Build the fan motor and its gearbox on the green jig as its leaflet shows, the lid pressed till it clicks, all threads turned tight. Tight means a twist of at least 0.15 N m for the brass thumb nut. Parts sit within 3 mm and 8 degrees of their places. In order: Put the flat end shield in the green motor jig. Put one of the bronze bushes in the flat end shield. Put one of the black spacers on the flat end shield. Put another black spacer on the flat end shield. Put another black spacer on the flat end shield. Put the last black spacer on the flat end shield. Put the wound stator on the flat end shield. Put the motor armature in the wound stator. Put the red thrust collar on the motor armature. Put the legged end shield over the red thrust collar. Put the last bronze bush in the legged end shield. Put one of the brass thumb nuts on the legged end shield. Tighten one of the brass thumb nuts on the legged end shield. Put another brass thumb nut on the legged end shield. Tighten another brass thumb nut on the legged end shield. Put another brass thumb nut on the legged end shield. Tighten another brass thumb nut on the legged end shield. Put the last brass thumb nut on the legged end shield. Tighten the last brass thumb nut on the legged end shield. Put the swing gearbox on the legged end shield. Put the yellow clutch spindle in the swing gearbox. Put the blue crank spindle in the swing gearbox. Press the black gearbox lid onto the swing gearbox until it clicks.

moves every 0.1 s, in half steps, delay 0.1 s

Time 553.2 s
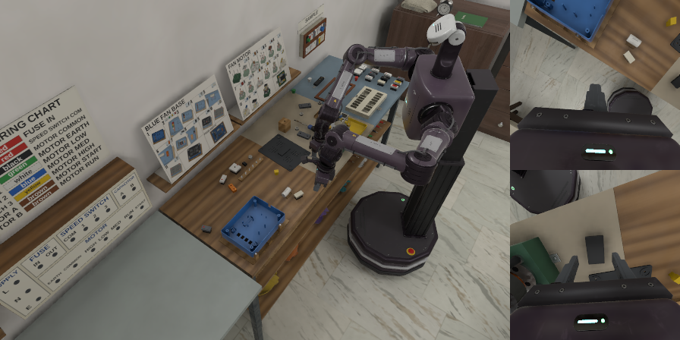C549 R556850567500600499424500435064e595738617 L540805481480598496521508597000e614730442

R504526502e497530495
R501534502e497542495
R501538502501502502500e499540488
R504532502e499530488
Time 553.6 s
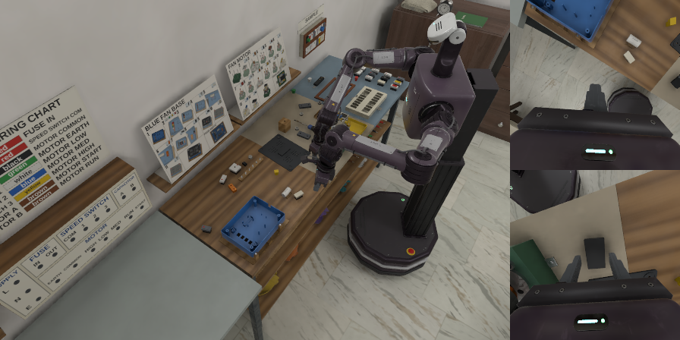C549 R556856567500600500424500435053e595743617 L540805481480598496521508597000e614729442

R503520500500500500500
R501508502
hold
hold
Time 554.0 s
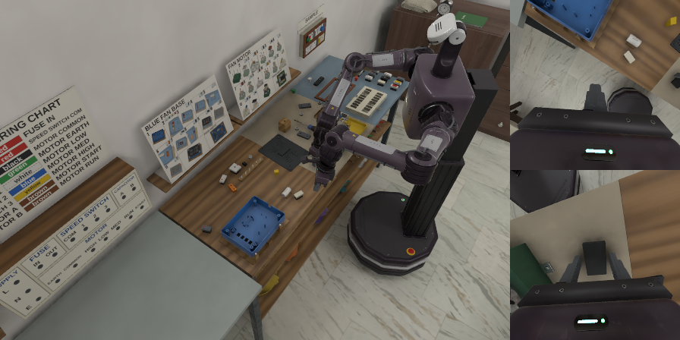C549 R556860567500600500424500435053e595747615 L540805481480598496521508597000e614729442

hold
R502498503500500500460
R504498502500500500460
R503498500500500500460
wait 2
R502500503500500500460
